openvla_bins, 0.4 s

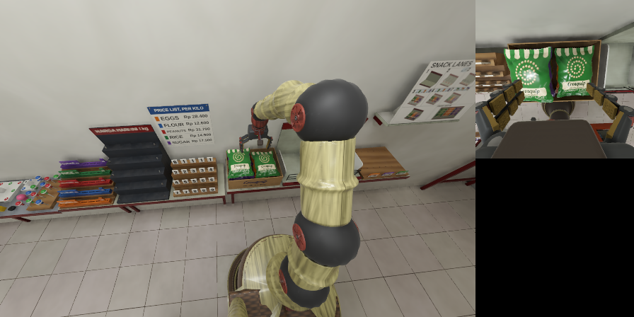R 96 -54 899, -1 52 86, 100 -8 6, 132. Base. Head -6 53. Camera 1790, 0 -60 -80

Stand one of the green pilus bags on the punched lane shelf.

69 123 134 111 129 126 255 128 128 128 128 128
